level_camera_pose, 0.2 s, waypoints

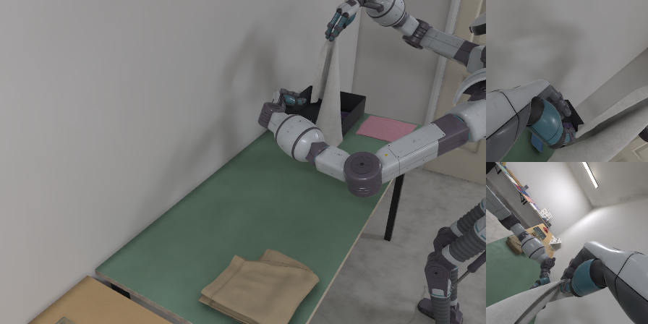R 355 487 1768, -50 86 -11, -48 -38 -79, 0, tips 23 52 154, 30 70 156, 7 62 154. L 223 733 1705, 85 20 49, 50 1 -86, 29, tips 22 -35 153, 30 -84 154, 6 -85 154. Base. Camera 1905, -1 52 85, 100 2 0
R589622692450586489452462421000t500500500i500500500m500500500 L556683676585520549550501414029t500500500i500500500m500500500 B500500500

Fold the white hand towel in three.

Rt502540481i499471487m500488493 L560683678585520549550501413036t499505501i500497501m500499501
